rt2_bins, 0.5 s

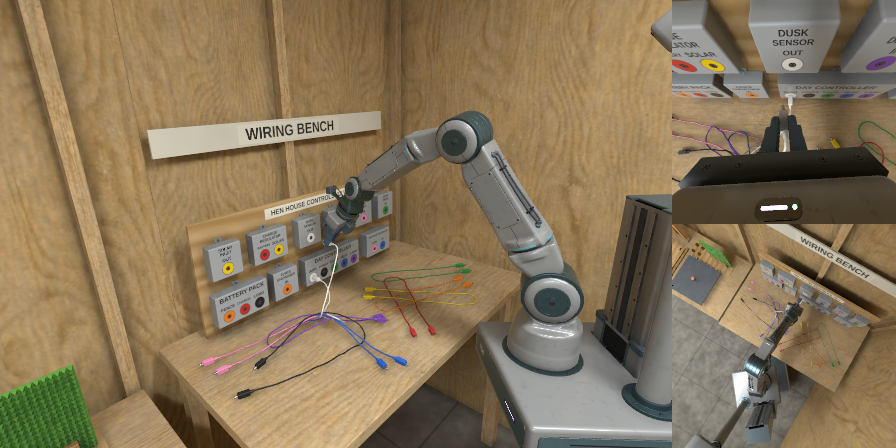R 582 -361 234, 47 -32 -82, -57 -82 -1, 12. Base. Camera 445 765 658, 9 -95 -31, -100 -8 -5

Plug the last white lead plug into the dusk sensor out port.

0 149 102 121 127 128 114 255 128 128 128
